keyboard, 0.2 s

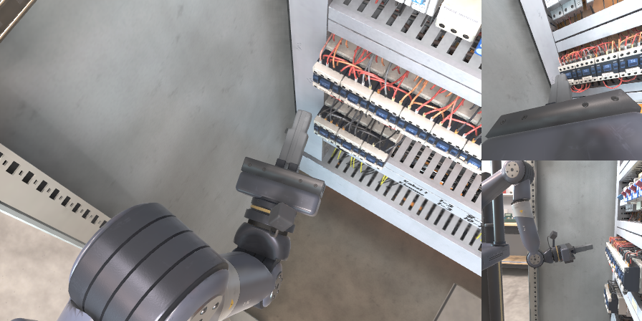R -2 707 307, 34 -19 92, 94 0 -35, 0. Camera 1598, -12 94 33, 99 12 0

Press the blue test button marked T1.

> d8 f2 w17
